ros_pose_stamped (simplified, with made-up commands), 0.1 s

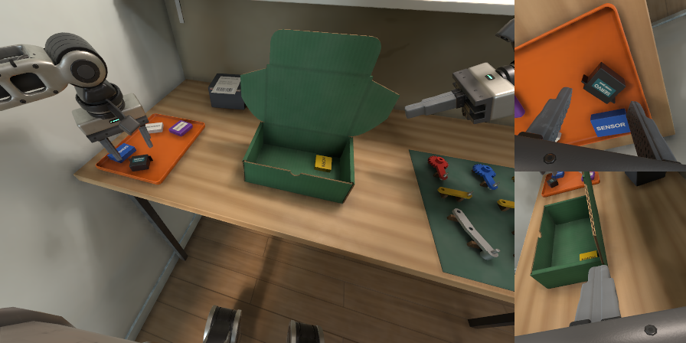R 528 -241 162, 10 84 -53, 99 -12 0, 0. L 429 364 63, 12 12 -98, -72 69 -1, 62. Base. Head 9 49. Camera 117 12 391, 65 11 -75, 16 -99 0
right_pose: {position: {x: 0.5280, y: -0.2407, z: 0.1624}, orientation: {x: -0.654, y: -0.581, z: -0.363, w: 0.321}}
right_gripper: {position: 0.0000}
left_pose: {position: {x: 0.4294, y: 0.3641, z: 0.0625}, orientation: {x: -0.392, y: 0.916, z: 0.032, w: 0.081}}
left_gripper: {position: 0.0620}
base: {forward: 0.0000, left: 0.0000, turn_left: 0.000}
head: {pan: 0.160, tilt: 0.848}

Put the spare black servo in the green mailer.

right_pose: {position: {x: 0.5280, y: -0.2407, z: 0.1625}, orientation: {x: -0.654, y: -0.582, z: -0.363, w: 0.320}}
left_pose: {position: {x: 0.4314, y: 0.3613, z: 0.0624}, orientation: {x: -0.527, y: 0.846, z: 0.044, w: 0.075}}
base: {forward: 0.0000, left: 0.0001, turn_left: 0.000}
head: {pan: 0.157, tilt: 0.847}
